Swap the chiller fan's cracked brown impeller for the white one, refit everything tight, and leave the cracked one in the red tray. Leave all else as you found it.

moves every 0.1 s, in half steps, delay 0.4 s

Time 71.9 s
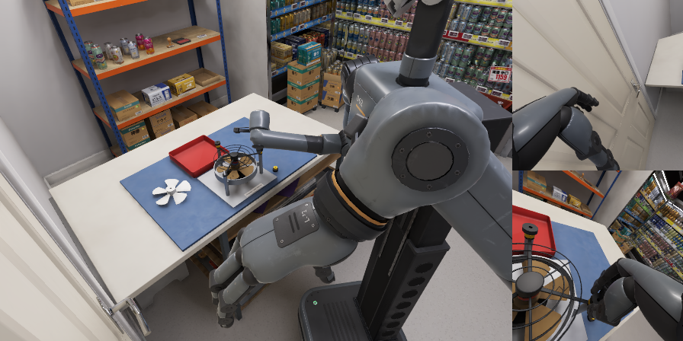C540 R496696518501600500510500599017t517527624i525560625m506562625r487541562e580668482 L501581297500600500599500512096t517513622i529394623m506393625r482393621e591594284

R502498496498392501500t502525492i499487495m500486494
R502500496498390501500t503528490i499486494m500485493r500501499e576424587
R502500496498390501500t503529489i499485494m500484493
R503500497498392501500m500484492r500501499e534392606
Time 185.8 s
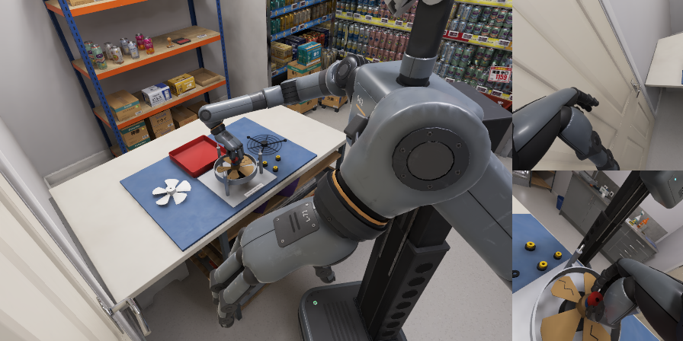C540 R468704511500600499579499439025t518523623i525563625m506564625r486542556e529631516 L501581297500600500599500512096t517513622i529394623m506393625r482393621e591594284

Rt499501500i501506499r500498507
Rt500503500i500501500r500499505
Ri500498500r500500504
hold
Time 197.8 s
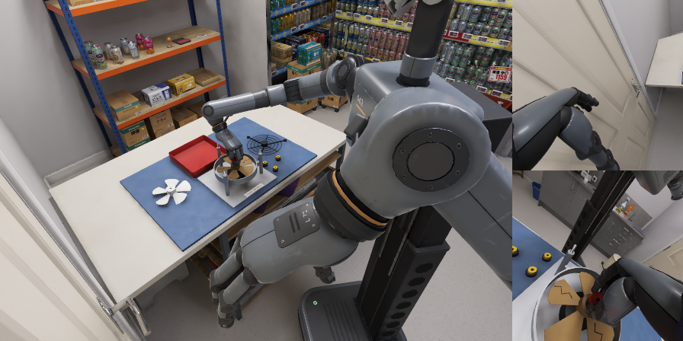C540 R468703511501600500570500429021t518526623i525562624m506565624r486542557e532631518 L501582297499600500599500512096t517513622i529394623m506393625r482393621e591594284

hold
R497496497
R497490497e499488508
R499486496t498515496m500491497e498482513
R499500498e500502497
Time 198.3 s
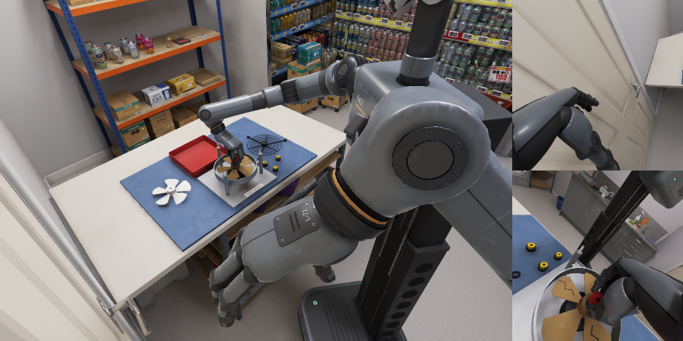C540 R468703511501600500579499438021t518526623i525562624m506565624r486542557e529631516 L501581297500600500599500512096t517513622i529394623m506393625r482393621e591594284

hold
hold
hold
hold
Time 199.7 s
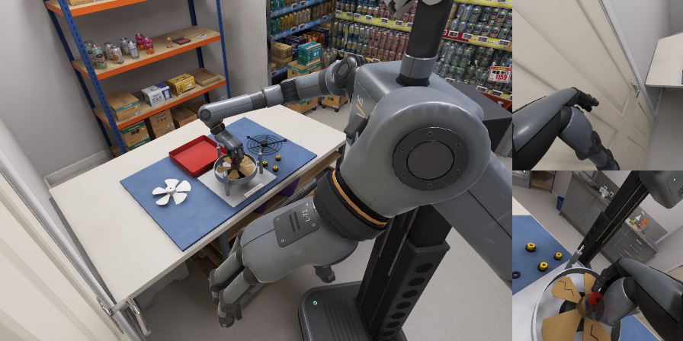C540 R468703511501600500579499439025t518524623i525563624m506566625r486542557e529630517 L501581297500600500599500512096t517513622i529394623m506393625r482393621e591594284

Rt500501500i500504501r500499505
Rr500499505
hold
hold
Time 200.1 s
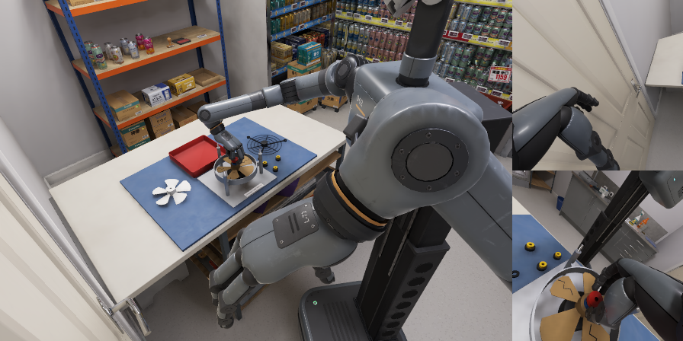C540 R468703510501600500579499439034t517520623i526569624m506572625r487542559e529630516 L501582297500600500599500512096t517513622i529394623m506393625r482393621e591594284

Rr500500501
hold
hold
R500500500500522500500
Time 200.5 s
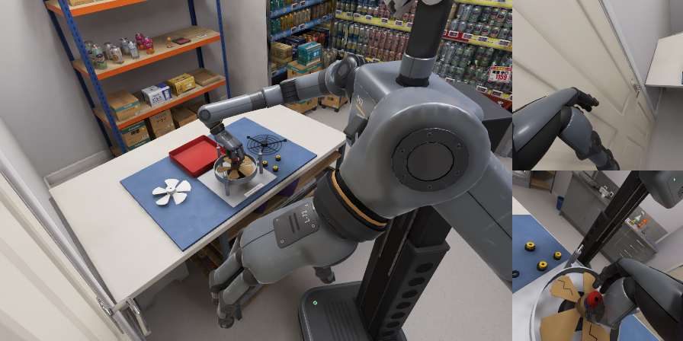C540 R468703510501600500579499439036t517521623i526573625m506574625r487540565e529630516 L501582297500600500599500512096t517513622i529394623m506393625r482393621e591594284

R500500500500548500500
R500500500500572500500
R500500500500588500500
R500500500500596500500
R502500499500598500500
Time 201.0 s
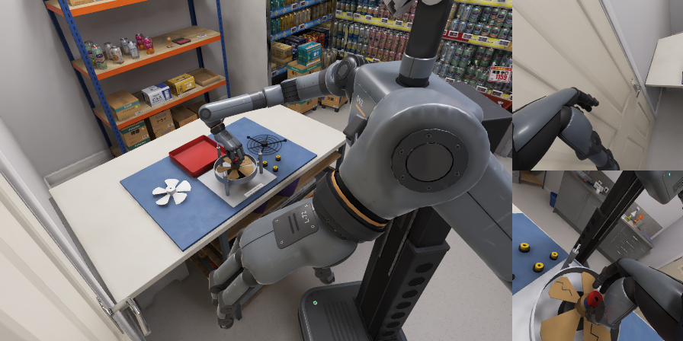C540 R468703510501600500571500430036t517521623i526573625m506574625r487540566e530631517 L501582296500600500599500512096t517513622i529394623m506393625r482393621e591594284

R500500497500600500500
R499500498500598500500
R499500498500598500500
R499500498501598502500
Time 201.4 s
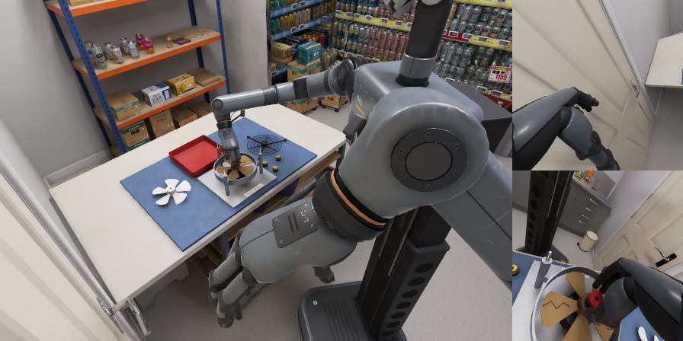C540 R468703511501600500514500401036t517521623i526573625m506574625r487540566e541632523 L501582297500600500599500512096t517513622i529394623m506393625r482393621e591594284

R499500498501596502500
R499500498501594502500e567512497
R497500497500594503500
R497498497500596503500t500502500i500497500m500497500e553574448
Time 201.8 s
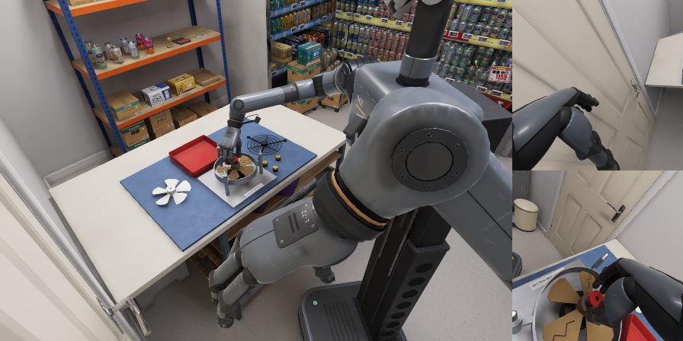C540 R467703511502600501443501418036t517521623i526573625m506574625r487540566e560633529 L501582297500600500599500512096t517513622i529394623m506393625r482393621e591594284

R496498498501582502500t500505500i499494500m500494500
R497498500501562502500i499494500
R497498500501536502500t500501500i499494500m500494500
R499500498t500499500i499494500m500494500
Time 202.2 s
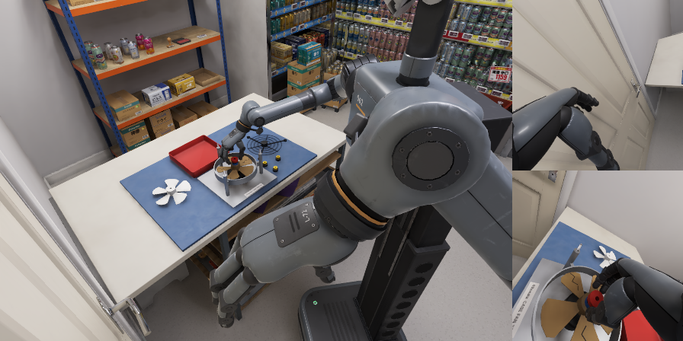C540 R467703512501600500403501475036t517521623i526573625m506573625r487540566e575636528 L501581297500600500599500512096t517513622i529394623m506393625r482393621e591594284

Ri499494500m500494500
R500502500503498500500t501502499i500498499m500499499
R502502499500480500500t501509498i500497498m500498498
R503502497500456500500t502516497i500495498m500495498r500500497
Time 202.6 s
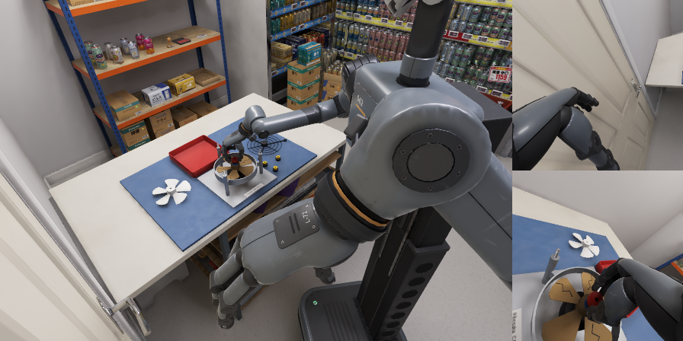C540 R467702512500600499401500514027t516522624i525566625m506566625r487540566e580648518 L501582296500600500599500512096t517513622i529394623m506393625r482393621e591594284

R502500496500432500500t502519496i499492498m500492497
R502500496499416498500t501515497i499493498m500493497r500500497e457416564
R500502500499410498500t500512497i500495498r500500497
R501502502500406500500t500514497i500494499m500492497
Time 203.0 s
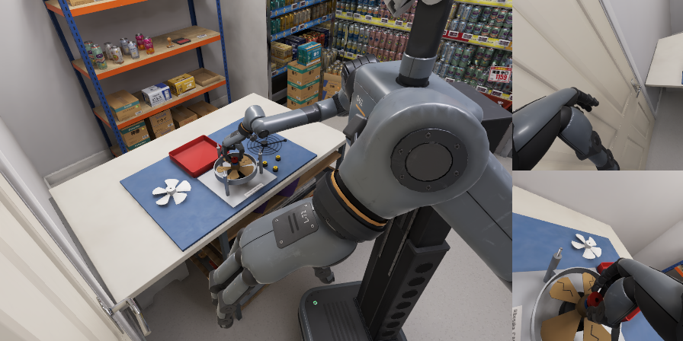C540 R467703512500600500400500508025t516522623i525564625m506564624r487540566e580647519 L501582297500600500599500512096t517513622i529394623m506393625r482393621e591594284

R501500502498404501500t500516496i500494498m500492497r500500497
R501500502497404500500r500500497
R500500503497402500500m500491497
R500500503497400500500t500516496r500501498
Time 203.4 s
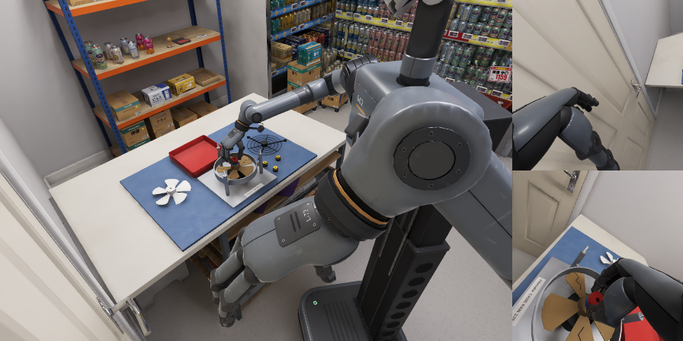C540 R467703511501600501417501444022t517525623i525562624m506564624r487541562e572631531 L502581297499600500599501512096t517513622i529394623m506393625r482393621e591594284

R500500503500400500500
R498500501500400500500
R498500501502402499500t499515496r500501499
R498500501502402499500
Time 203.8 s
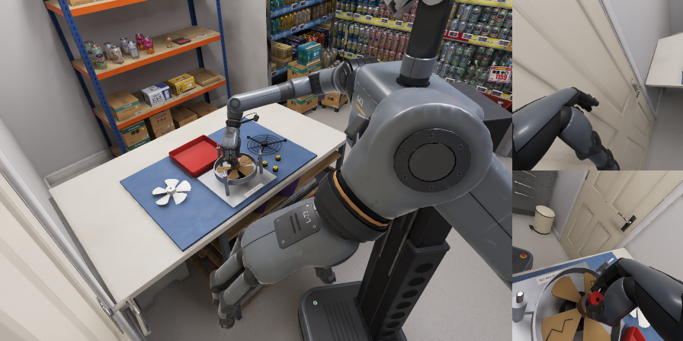C540 R468703511500600500474500403022t517525623i525562624m506565625r487541559e557630530 L502581297499600500599501512096t517513622i529394623m506393625r482393621e591594284

R498498501502414499500
R497498500502432499500
R499500498502458499500
R499500498502482499500
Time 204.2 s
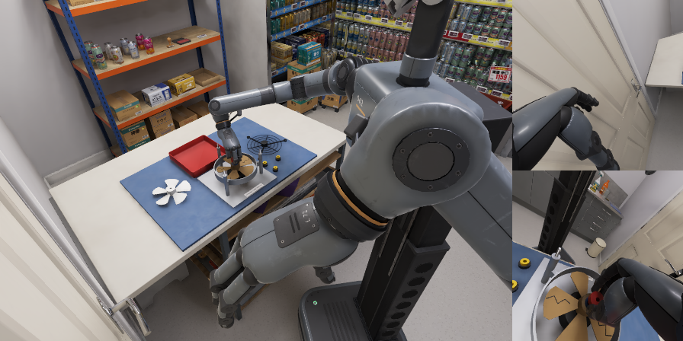C540 R468703511500600500546500411022t517525623i525562624m506565625r487542557e538631523 L501582297499600500599500512096t517513622i529394623m506393625r482393621e591594284

hold
Rt500512497i500495499m500491496r500501499
hold
R499496498t500510498i500496499m500492497
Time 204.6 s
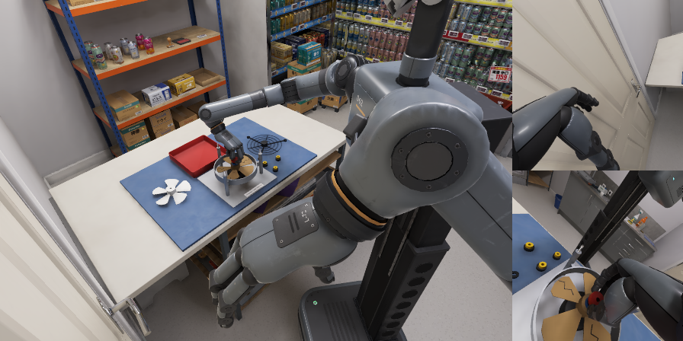C540 R468703511500600499578500437022t516525623i525562624m506565625r487542557e530630517 L501582297500600500599500512096t517513622i529394623m506393625r482393621e591594284

R499492498t500511498i500495499
R499488498t500513497i500494499m500491497
R500488497t500512497i500495499m500492497
R500490497t500514496m500491496
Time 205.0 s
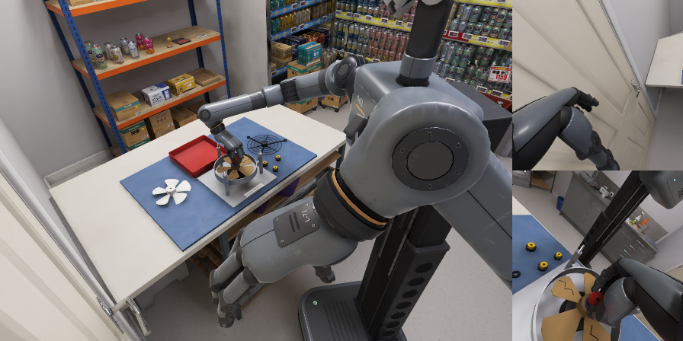C540 R468703511501600500579499439022t516525623i525563624m506565625r486543556e529630517 L501581297500600500599500512096t517513622i529394623m506393625r482393621e591594284

Rt500511498i500497499m500492497
hold
hold
hold
